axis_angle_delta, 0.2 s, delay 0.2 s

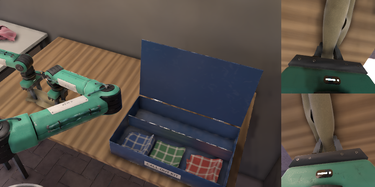R 525 -72 23, 1 10 -99, 100 1 1, 36. L 524 81 23, 0 -10 -99, -100 -1 0, 35. Base. Camera -190 -867 1041, 65 31 -69, 43 -90 1

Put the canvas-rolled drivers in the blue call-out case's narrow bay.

right position: 0.0 0.0 2.6; rotation: 0.34 0.43 -0.83 0.3; gripper: 1.6
left position: 0.0 0.0 2.5; rotation: -0.09 -0.48 -0.87 0.2; gripper: 1.6
